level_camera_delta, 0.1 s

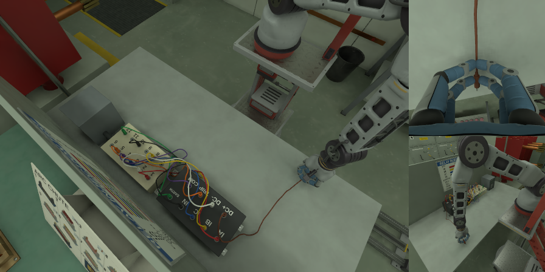R 412 794 230, 1 100 -1, -57 1 82, 0, tips 18 -7 143, 18 5 142, -18 10 144, -18 -11 144. Base. Camera 830, 1 89 45, 100 -1 0

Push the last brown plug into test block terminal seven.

R464464511498506500500t500526483i500466475m500460471r500542470 B500500500
